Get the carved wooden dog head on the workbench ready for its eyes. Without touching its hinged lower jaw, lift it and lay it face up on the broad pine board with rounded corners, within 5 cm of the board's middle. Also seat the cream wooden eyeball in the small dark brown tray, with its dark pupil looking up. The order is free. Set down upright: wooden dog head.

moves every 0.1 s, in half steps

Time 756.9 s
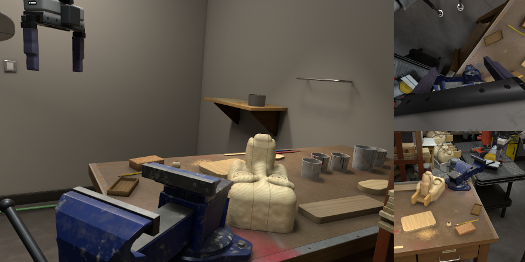C511 R432502404500600500531500595110e390488337

R500500500500500500460
R509510517500500500460
R523526540500498500460e535496515
R537540564500496500500e571506524
R546550578500496500460e600520531
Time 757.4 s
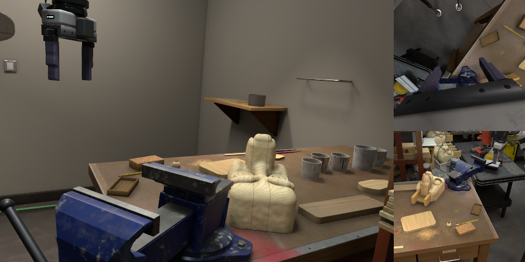C511 R437507413500600500529500596083e397488340

R549554585500496500465e603522541
R548556586500496500500e602526548
R548554586501496498500e594526553
R551554586501496498500
R551554586501496498500e580524561
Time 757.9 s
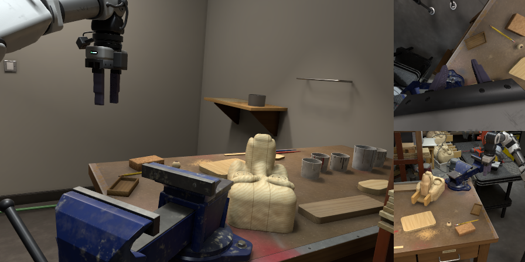C511 R450522435500600499526501597055e422493352

R550554587500496500500e582532566
R550556587502496501500
R551556586501496498500
R549554585501496498500
R551554586501496498500
